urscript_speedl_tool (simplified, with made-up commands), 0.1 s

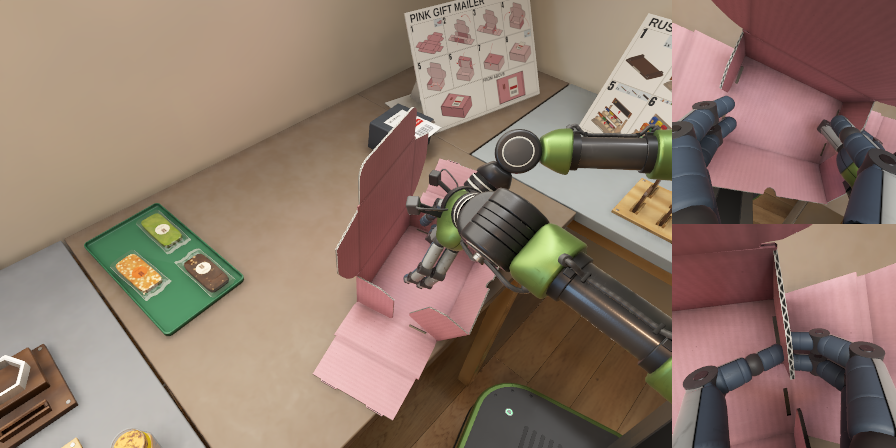R 206 671 639, -29 89 34, 56 -13 82, 0, tips 0 -7 128, 12 8 130, -12 8 130. L 147 569 494, -30 91 29, 24 -23 94, 98, tips 0 58 146, 12 -57 146, -12 -57 147. Base. Camera 692, 1 72 70, 100 -1 0

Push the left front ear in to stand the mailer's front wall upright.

right: speedl(in_tool([0.000, 0.000, 0.000, 0.00, 0.00, 0.00]), a=5)
right: rq_move(255)
right: set_thumb([0.000, 0.000, 0.000])
right: set_index([0.000, 0.000, 0.000])
right: set_middle([0.000, 0.000, 0.000])
left: speedl(in_tool([-0.001, -0.035, -0.026, -0.25, -0.48, -0.46]), a=5)
left: rq_move(52)
left: set_thumb([0.000, 0.000, 0.000])
left: set_index([0.000, 0.000, 0.000])
left: set_middle([0.000, 0.000, 0.000])
set_base([0.000, 0.000, 0.00])
